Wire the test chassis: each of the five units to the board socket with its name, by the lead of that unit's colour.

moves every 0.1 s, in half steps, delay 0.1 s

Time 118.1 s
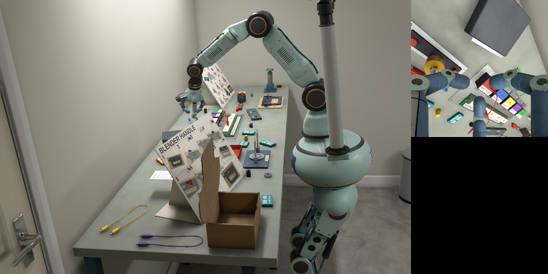C520 R473649733484595526486471595030t500477633i520511633m480511633e554545692

R474502415490464507500
R473504413492462506500
R473506411492462506500
R472506414492464506500
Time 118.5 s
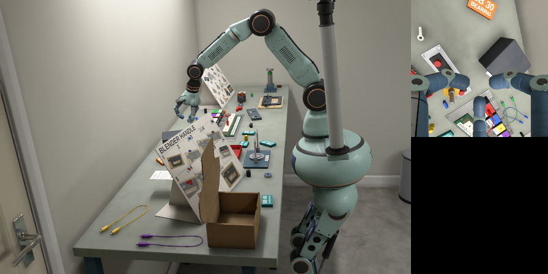C520 R466649711473595513458476588030t500477633i520511633m480511633e555543686

R475506421494468505500
R481506438495474502500
R484504457495482502500
R492502477496490502500
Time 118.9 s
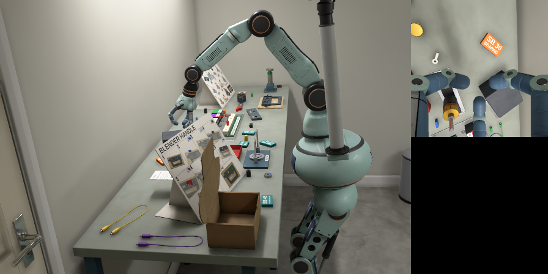C520 R461650697469595504442478579030t500477633i520511633m480511633e553544684

hold
hold
hold
hold
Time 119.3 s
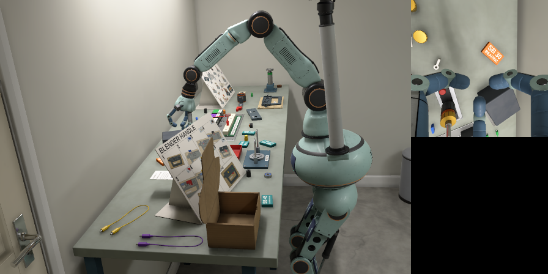C520 R460651694468595501439479576030t500477633i520511633m480511633e553544683

B499498500
B497495500
B494490500
B491486500
